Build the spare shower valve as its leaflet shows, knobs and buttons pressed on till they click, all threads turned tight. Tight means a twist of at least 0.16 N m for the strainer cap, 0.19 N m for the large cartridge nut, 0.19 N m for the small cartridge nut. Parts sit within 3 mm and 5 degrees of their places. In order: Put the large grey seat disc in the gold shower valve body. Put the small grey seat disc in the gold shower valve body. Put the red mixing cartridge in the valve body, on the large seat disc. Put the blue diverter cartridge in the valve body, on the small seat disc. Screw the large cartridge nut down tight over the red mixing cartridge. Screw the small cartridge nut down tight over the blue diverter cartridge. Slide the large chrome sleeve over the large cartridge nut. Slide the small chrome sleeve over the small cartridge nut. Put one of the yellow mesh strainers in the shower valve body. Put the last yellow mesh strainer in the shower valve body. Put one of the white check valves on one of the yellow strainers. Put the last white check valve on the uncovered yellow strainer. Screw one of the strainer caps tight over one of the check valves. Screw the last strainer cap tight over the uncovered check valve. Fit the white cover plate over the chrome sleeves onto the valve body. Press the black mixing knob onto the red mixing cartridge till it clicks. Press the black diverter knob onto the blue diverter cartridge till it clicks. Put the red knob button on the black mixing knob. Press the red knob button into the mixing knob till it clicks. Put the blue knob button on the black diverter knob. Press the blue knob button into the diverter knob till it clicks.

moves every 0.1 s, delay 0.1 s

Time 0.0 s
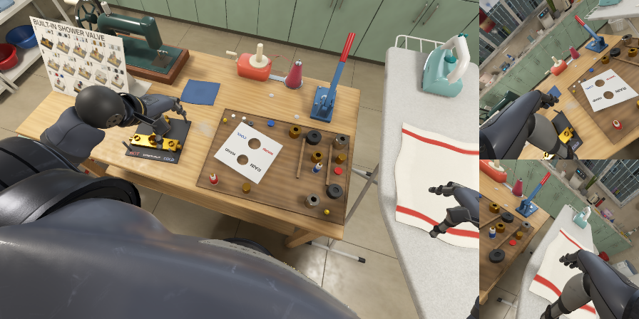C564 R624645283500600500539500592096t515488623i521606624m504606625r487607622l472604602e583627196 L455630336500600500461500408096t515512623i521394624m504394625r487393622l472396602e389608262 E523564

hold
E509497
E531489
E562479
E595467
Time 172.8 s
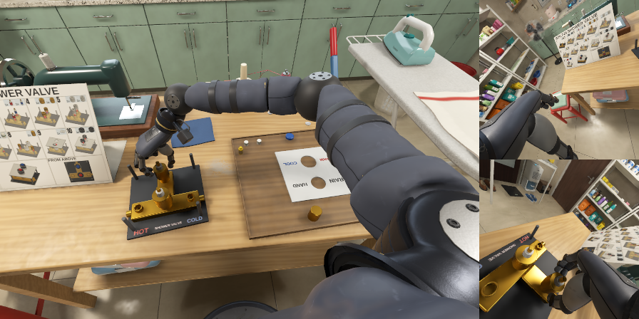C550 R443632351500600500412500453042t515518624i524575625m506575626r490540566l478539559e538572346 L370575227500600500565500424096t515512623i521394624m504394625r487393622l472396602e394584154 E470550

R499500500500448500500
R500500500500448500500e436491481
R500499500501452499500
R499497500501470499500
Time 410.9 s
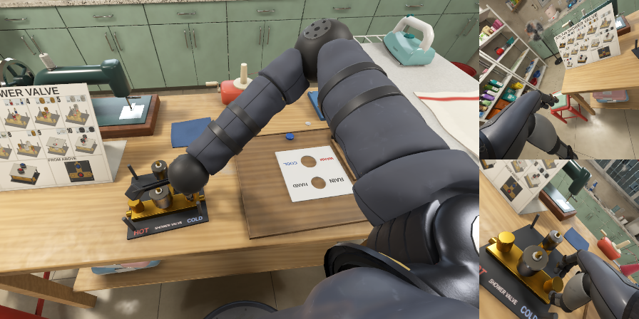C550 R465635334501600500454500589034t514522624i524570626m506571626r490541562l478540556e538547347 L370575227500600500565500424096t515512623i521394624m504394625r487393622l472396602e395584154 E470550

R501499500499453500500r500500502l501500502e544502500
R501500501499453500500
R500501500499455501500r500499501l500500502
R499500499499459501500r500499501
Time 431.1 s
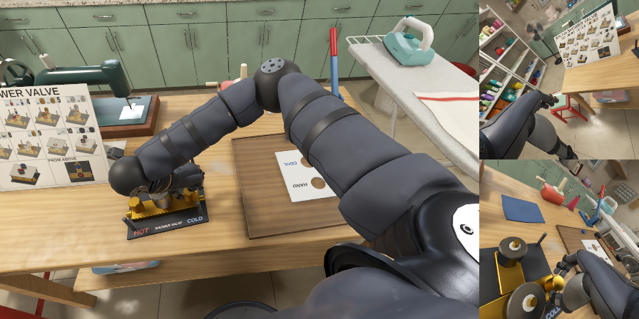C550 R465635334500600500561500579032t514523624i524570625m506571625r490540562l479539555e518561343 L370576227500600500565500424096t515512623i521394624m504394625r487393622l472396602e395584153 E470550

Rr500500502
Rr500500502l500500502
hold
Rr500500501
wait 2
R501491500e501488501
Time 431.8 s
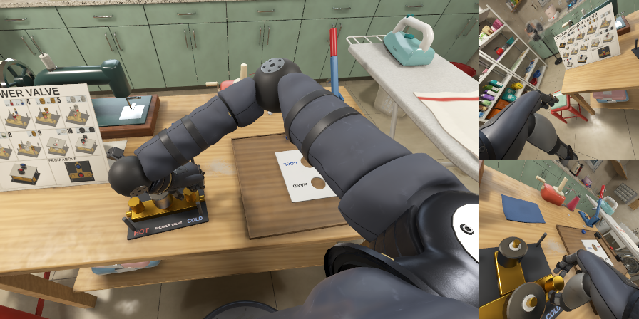C550 R465635334500600501561500579033t515523625i524571626m506570625r490540566l478540559e518561343 L370576227500600500565500424096t515512623i521394624m504394625r487393622l472396602e395584153 E470550

R501477500e499470500 Le500500500
R501467499e498460498
R501465499e502464498
R500474500e501480498
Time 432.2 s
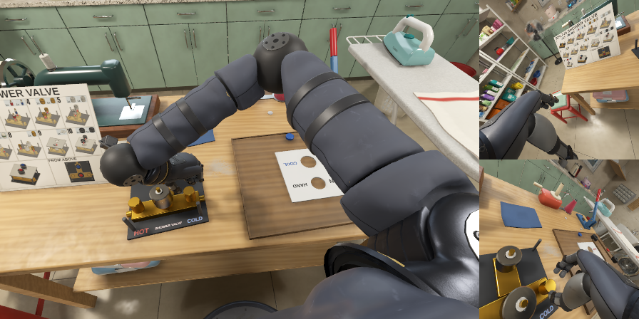C550 R465627334500600501561500579033t515523625i524571626m506570625r490540566l478540560e518551342 L370576227500600500565500424096t515512623i521394624m504394625r487393622l472396602e395584153 E470550

R500489500e500494499
Re500500500
hold
hold
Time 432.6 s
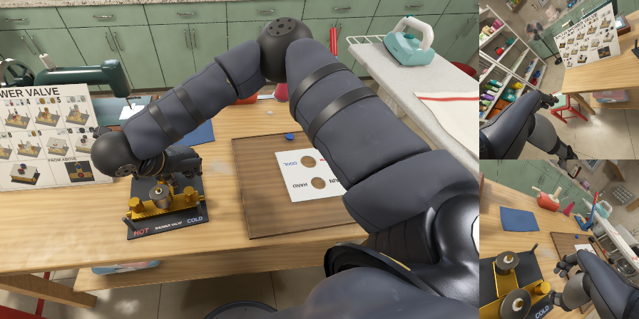C550 R465620334500600500561500579033t515523625i524571626m506570625r490540566l478540560e519546342 L370576227500600500565500424096t515512623i521394624m504394625r487393622l472396602e395584153 E470550

Rt500499500i500502500m500499499
Rt500491501i498512502m499489492
Rt500478501i496524501m499476475
Rt500470499i494529498m499476463
Rt500475497i494522496m501488464
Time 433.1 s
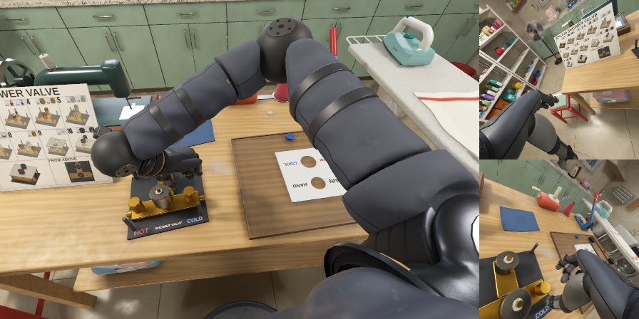C550 R465620334500600501561500579048t515508626i521589628m505551607r490540566l478540560e519546342 L370576227500600500565500424096t515512623i521394624m504394625r487393622l472396602e395584153 E470550

Ri495511497m501499478
Rm501500489
Rm500499495
Rt500501500i500499500
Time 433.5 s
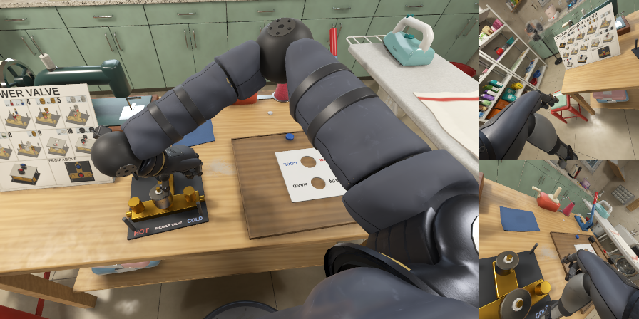C550 R465620334500600501561500579072t515489623i515606624m506545577r490540566l478540560e519546342 L370576227500600500565500424096t515512623i521394624m504394625r487393622l472396602e395584153 E470550

R501500500500495500500t500514502i500491502e501491499
R501500500500488501500t500516500i500488502e504481498
R502499501501483502500t500514496i500485496
R503500500501481502500t500511489i500488493
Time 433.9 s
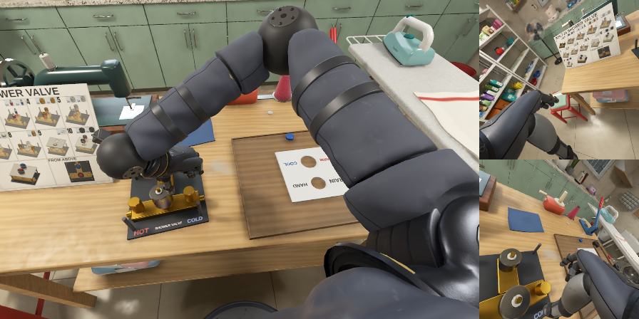C550 R465620334499600501551500586052t515503624i515595626m506544575r490540566l478540560e519542342 L370576227500600500565499424096t515512623i521394624m504394625r487393622l472396602e395584153 E470550

R503501501501481502500t501511484i500488484
R503500501500481502500t500505491i500491486
R503500501500482502500t500505493i500497493
R503501500501482502500t500501499i500501501
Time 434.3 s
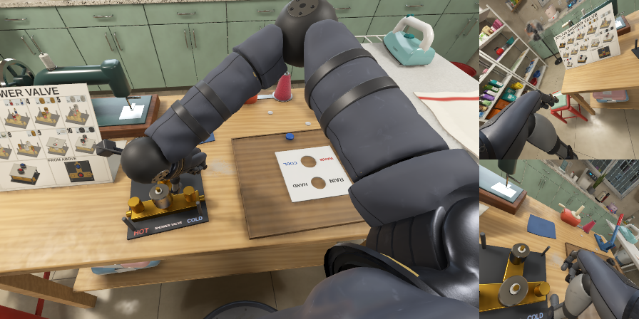C550 R466620334496600501527500596032t516514610i515579610m506544575r490540566l478540560e526539343 L370576227500600500565500424096t515512623i521394624m504394625r487393622l472396602e395584153 E470550

R504501501500481503500t500507498i500496501m500500498r500500498l500500499
R504501501500481503500t500500499i500499499m500500499r500499500l500499500
R505501502500481502500t500506499i501494498m500500498r500500499l501500499
R505501501500482502500t501511498i502489496m501500497r500500497l501500497
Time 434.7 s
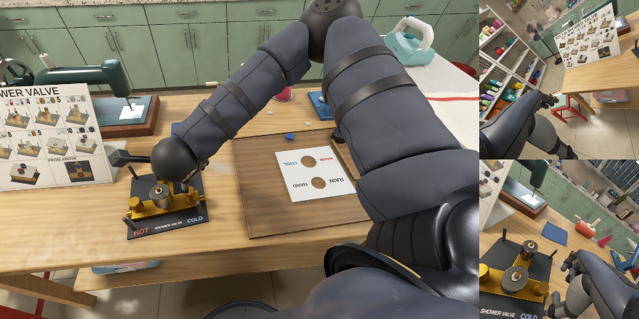C550 R468621334492600500496500600028t516518608i516577609m506544574r490540566l478539559e535538345 L370576227500600500565500424096t515512623i521394624m504394625r487393622l472396602e395584153 E470550

R505501501500482503500t501515496i502485494
R506501502499481503500t500494500i499506500m500500502r500500502l500500502
R507501503499481502500i498511502r500500502l500500502
R507502502499482502500r500500502e530499499
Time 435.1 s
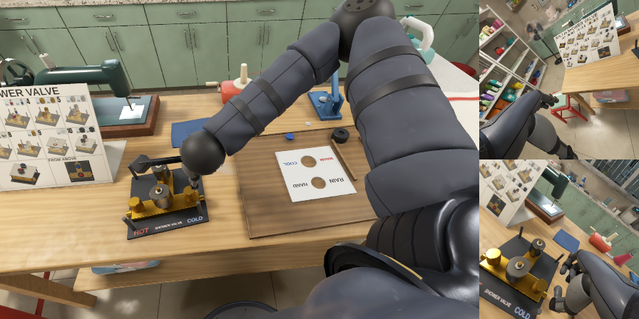C550 R470621335489599496468500595018t516524606i517571607m506544573r490540565l479539558e547539346 L370576227500600500565500424096t515512623i521394624m504394625r487393622l472396602e395584154 E470550

R507502502499482502500r500500501l500500501e528498497
R507501502499481502500e533503497
R508502503498481502500e535509496
R509502503498482502500e535513495
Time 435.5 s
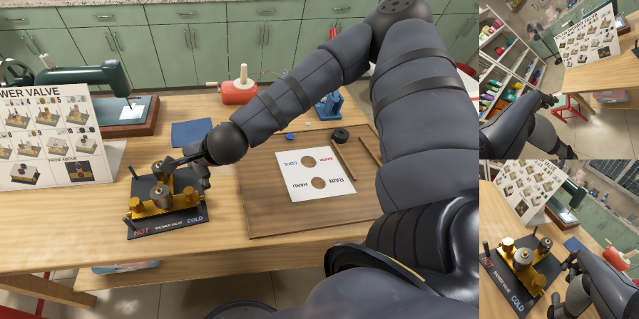C550 R473622336489599492443500582029t516517607i516577608m506544574r490540566l479539560e560539345 L370576227500600500565500424096t515512623i521394624m504394625r487393622l472396602e395584153 E470550

R509502504498482502500e533512494
R509502504498481502500e531510493
R509503503499481502500e527510493
R510503503498481501500e523512492
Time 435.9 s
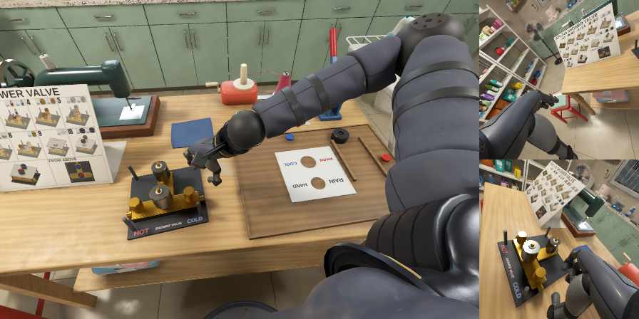C550 R477624337489598486422500563029t516517607i516577608m506544574r490540566l479539560e574545343 L370576227500600500565500424096t515512623i521394624m504394625r487393622l472396602e395585153 E470550

R511503504498481501500e520510492
R511503504498481501500e516504494
R512502504498481501500e512503495
R513504504498481501500e509505496
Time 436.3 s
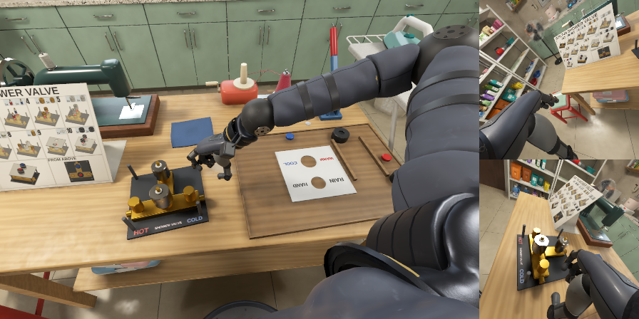C550 R482624338493598480408501538029t516517607i516577608m506544574r490540566l479539560e583548339 L370576227500600500565500424096t515512623i521394624m504394625r487393622l472396602e395584153 E470550

R513504505498481501500e510509496
R513503505498481501500e508511497
R514504504498481500500e506513498
R514504504498481500500e501511500
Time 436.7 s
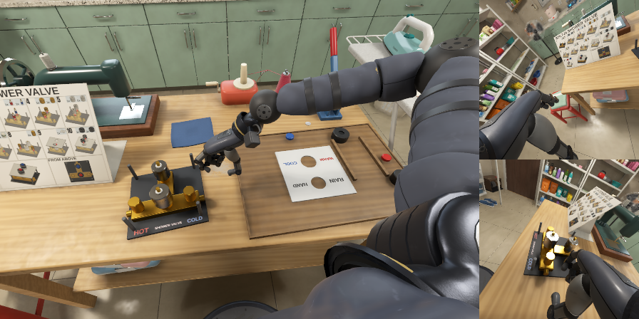C550 R488626340497597476401500511029t516517607i516577608m506544574r490540566l479539560e586551338 L370576227500600500565500424096t515512623i521394624m504394625r487393622l472396602e395584153 E470550

R515504504497481500500e499510501
R516504504497480500500e499508501
R517505505498480500500
R517505505498481500500
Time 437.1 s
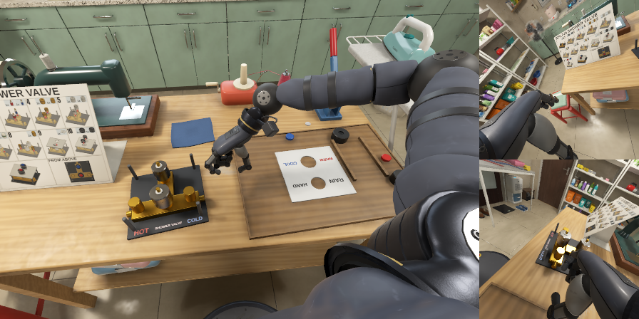C550 R495628342505596473402500482029t516517607i516577608m506544574r490540566l479539560e587556338 L370576227500600500565500424096t515512623i521394624m504394625r487393622l472396602e395584153 E470550

R517504505498481499500
R518505505498481499500
R519505506498481499500
R520506506498482499500
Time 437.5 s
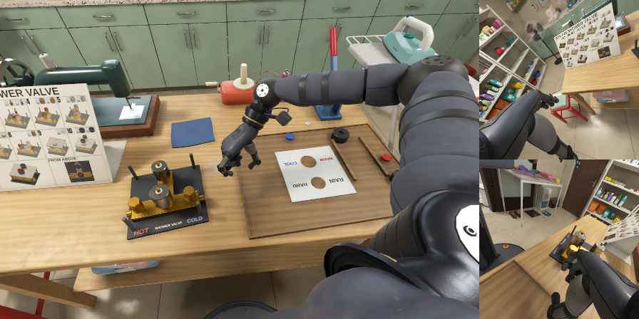C550 R503630344513595472411500455029t516517607i516577608m506544574r490540566l479539560e584559339 L370576227500600500565500424096t515512623i521394624m504394625r487393622l472396602e395584153 E470550

R520506506498481498500e491500504
R521506506498481498500e489498505
R522506506499481498500e491500504
R523506506499481498500
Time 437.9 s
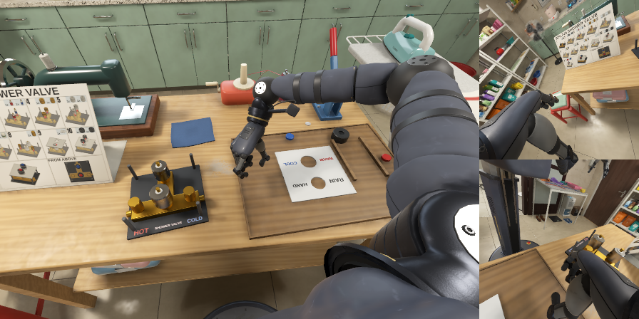C550 R511632347521594474424499435029t516517607i516577608m506544574r490540566l479539560e580559341 L370576227500600500565500424096t515512623i521394624m504394625r487393622l472396602e395584153 E470550

R524506506499483498500
R524506507499485498500
R525507507499485497500
R526507507499486497500
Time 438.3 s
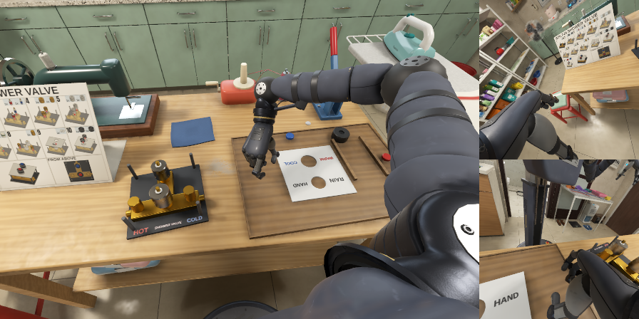C550 R523634350530593480446500416029t516517607i516577608m506544574r490540566l479539560e578560342 L370575227500600500565500424096t515512623i521394624m504394625r487393622l472396602e394584154 E470550

R527508507499486498500
R529508507499486498500e500500500
R530507507499486497500e500498500
R529507507499486497500e500499500
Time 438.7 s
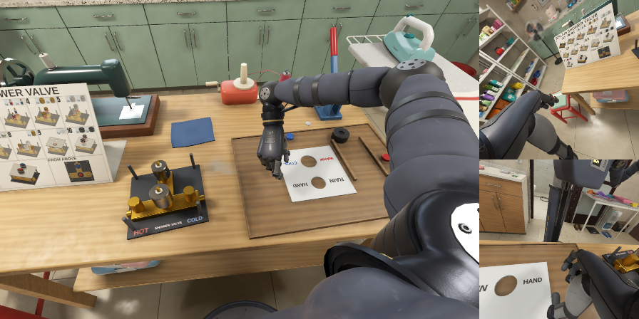C550 R536638353537592486465500406029t516517607i516577608m506544574r490540566l479539560e578562342 L370576227500600500565500424096t515512623i521394624m504394625r487393622l472396602e395584153 E470550

R530508508500486498500
R531509509500486498500
R533509508500485497500
R533509508500483497500
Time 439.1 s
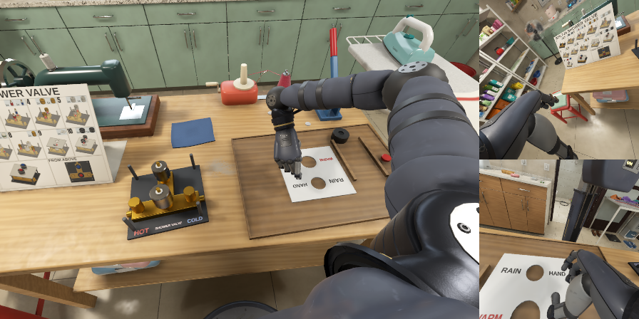C550 R550642357542590494486500401029t516517607i516577608m506544574r490540566l479539560e580562341 L370576227500600500565500424096t515512623i521394624m504394625r487393622l472396602e395584153 E470550

R529507507500481498500
R522505504500481498500
R513503502500486498500e499496501
Re497497502
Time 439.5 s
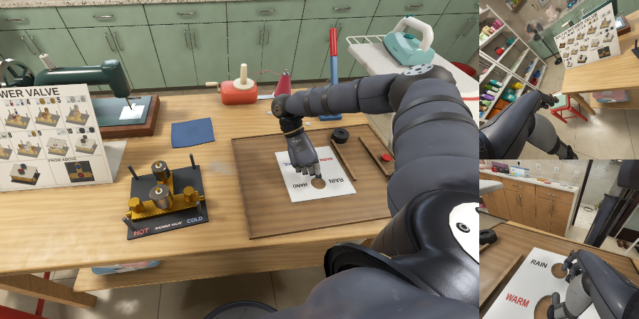C550 R561645360545589505513500401029t516517607i516577608m506544574r490540566l479539560e582563340 L370576227500600500565500424096t515512623i521394624m504394625r487393622l472396602e395584153 E470550

R500500501
hold
hold
hold
hold
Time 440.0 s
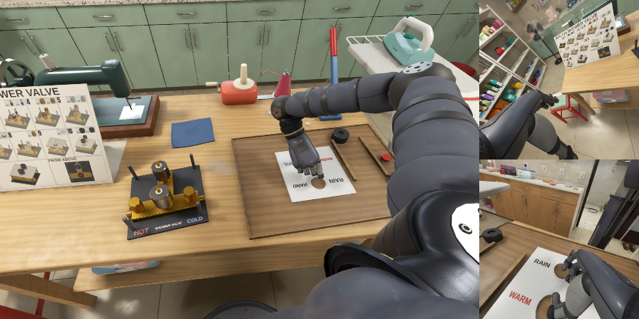C550 R562645361545589507515500401029t516517607i516577608m506544574r490540566l479539560e582562340 L370576227500600500565500424096t515512623i521394624m504394625r487393622l472396602e395584153 E470550

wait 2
R500510499
R500518499
R500516499
R500509500
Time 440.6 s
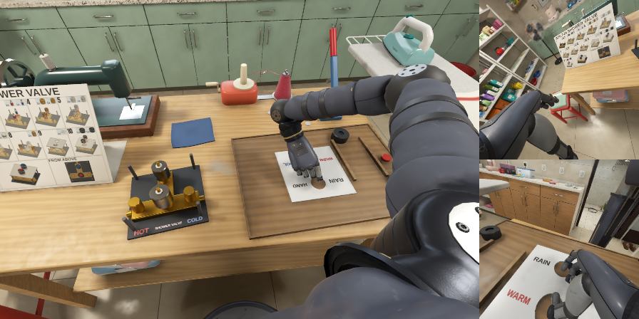C550 R562648360546589507515500401029t516517607i516577608m506544574r490540566l479539560e581564341 L370576227500600500565500424096t515512623i521394624m504394625r487393622l472396602e395584153 E470550

R500505500
R500504500
hold
hold
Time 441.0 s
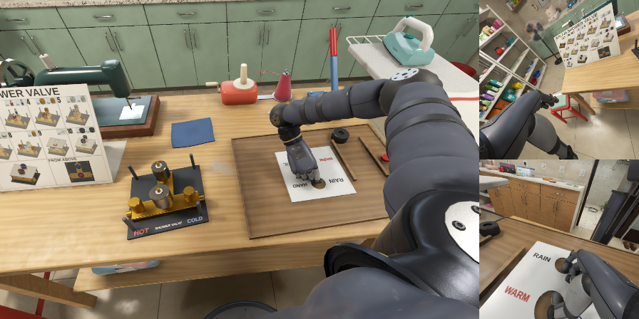C550 R562652360546589507515500401029t516517607i516577608m506544574r490540566l479539560e580565341 L370576227500600500565500424096t515512623i521394624m504394625r487393622l472396602e395584153 E470550

hold
R500500499
hold
R500501500
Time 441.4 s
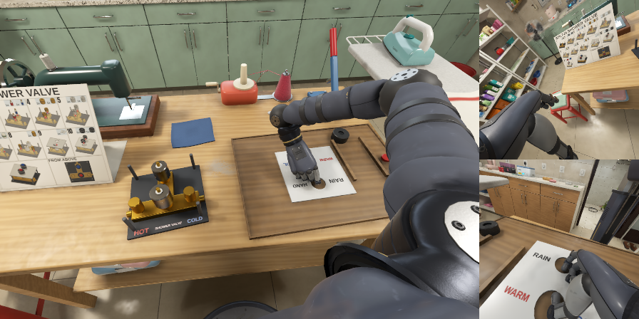C550 R562652360545589507515500401029t516517607i516577608m506544574r490540566l479539560e580565341 L370576227500600500565500424096t515512623i521394624m504394625r487393622l472396602e395584153 E470550

R501502500
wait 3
Rt499500500
hold
hold
Rt501506500i501495500
hold
Ri501495500
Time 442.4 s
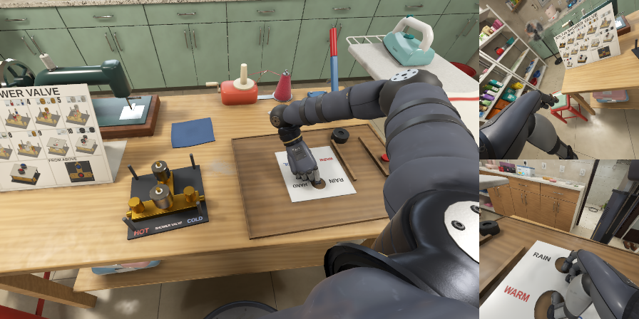C550 R562653360545589507515500401028t516517607i516576608m506544574r490540566l479539560e580565341 L370576227500600500565500424096t515512623i521394624m504394625r487393622l472396602e395584153 E470550

Ri500495500
Rt499497500i500495500
Rt499498499i500499499
Rt500502498i501497498m500500499r500500499l500500499
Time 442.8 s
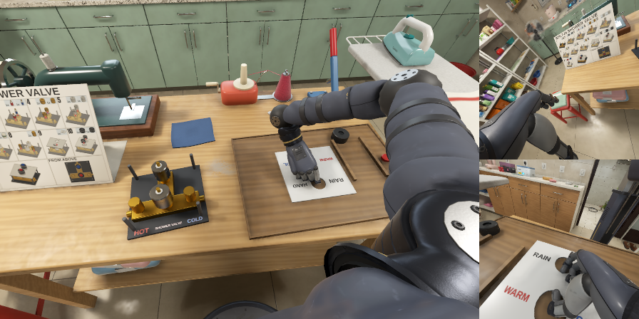C550 R562653360545589507515500401021t517521607i517570608m506544574r490540566l479539560e580566341 L370576227500600500565500424096t515512623i521394624m504394625r487393622l472396602e395584153 E470550

Rt500503499m500500498r500500498l500500498
Rt500503499i500496499m500500497r500500497l500500497
Rt500504499i500495499m500500497
Ri501494498m500500497r500501498l501501498
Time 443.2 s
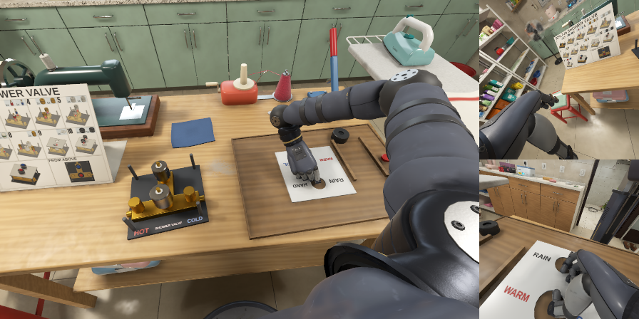C550 R562653360545589507515500401021t517521606i517570607m506544572r490540564l478539558e580566341 L370576227500600500565500424096t515512623i521394624m504394625r487393622l472396602e395584153 E470550

Rt500504499i501493498r500501498
Rt500505499i501492498m500500498r500501498l500501498
R500497500
R500493500t500506498i501491497m500500498r500501498
R500487501500504500500t501509497i502489496m500500498r500501498l500500499
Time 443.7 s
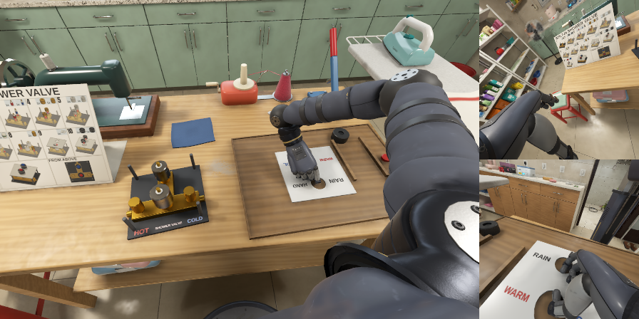C550 R562652360545589507515500401021t517521607i517570608m506544568r490541561l479541555e580565341 L370576227500600500565500424096t515512623i521394624m504394625r487393622l472396602e395584153 E470550

R499481501500511500500t500507497i501491497m500500497r500500497l500501498
R495478501500517500500t500506497i501492497m500500497r499501497
R488480499500519500500t500507497i501491496l500501498
R481484498500519500500t500509497i502489496m500501498r500501498
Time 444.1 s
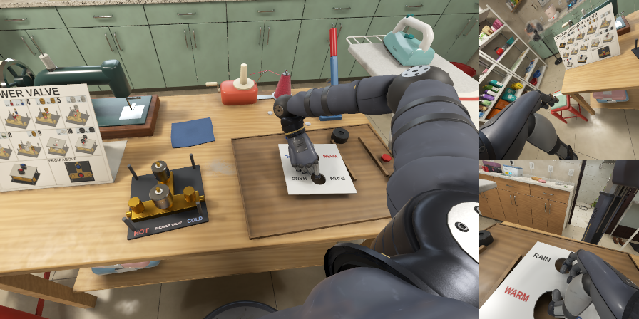C550 R561645360546589500501500400021t517521607i517570608m506544565r490542558l478541553e582563340 L370576227500600500565500424096t515512623i521394624m504394625r487393622l472396602e395584153 E470550

R477487497500519500500t500510496i502488495l500500499
R475489497500519500500t500511496i502487495
R474491497500519500500t501513495i503486494e493497504
R473492497500518500500i503485493
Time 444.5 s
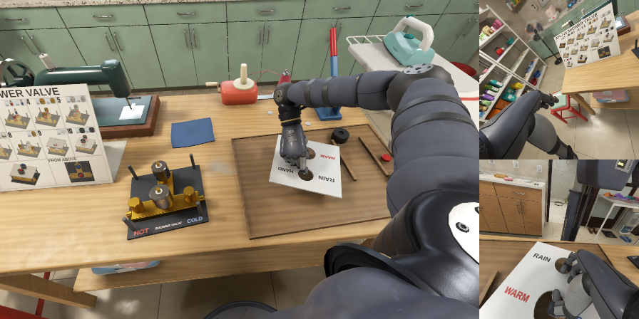C550 R551639359544589487472500404021t516521607i517570608m506545563r490543556l478542551e582563340 L370576227500600500565500424096t515512623i521394624m504394625r487393622l472396602e395584153 E470550

R473492497500518500500
R474492496500519500500
R475492496500519500500
R475492496500519500500
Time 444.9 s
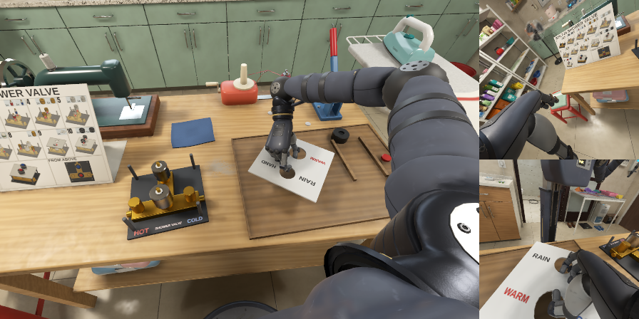C550 R539636357539589475446500416021t517521607i518570608m506545563r490543556l478542551e580562341 L370576227500600500565500424096t515512623i521394624m504394625r487393622l472396602e395584153 E470550

R475492496500518500500
R474491497501518500500
R474491496501519500500e504495499
R474491496500519501500
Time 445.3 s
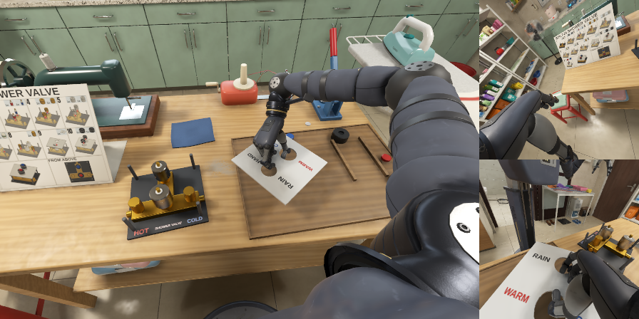C550 R529633355532588466427500431021t517521607i518570608m506545563r490543556l478542551e581562341 L370576227500600500565500424096t515512623i521394624m504394625r487393622l472396602e395584153 E470550

R475492496500519501500
R475492496500519500500
R475491496500519500500
R475492496500518501500
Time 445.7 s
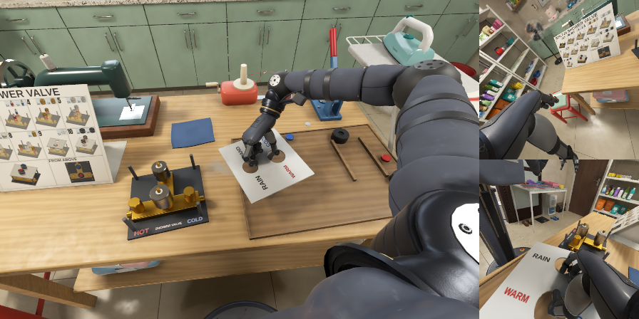C550 R516629353520588458409500458021t517521607i518570608m506545563r490543556l478542551e583561339 L370576227500600500565500424096t515512623i521394624m504394625r487393622l472396602e395584153 E470550

R475492496501518501500e507494497
R475492496501519500500
R475491495500519500500
R475492495500519500500
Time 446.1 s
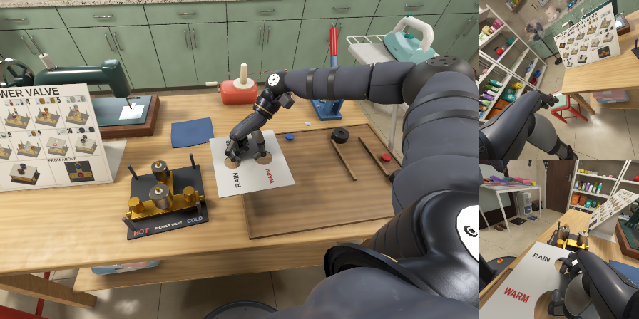C550 R504626351507589455401500485021t517521607i518570608m506545563r490543556l478542551e586558338 L370576227500600500565499424096t515512623i521394624m504394625r487393622l472396602e395584153 E470550

R475492495500519500500
R474493495500519501500
R474494495500519501500e499491500
R474495495500517500500e494488503
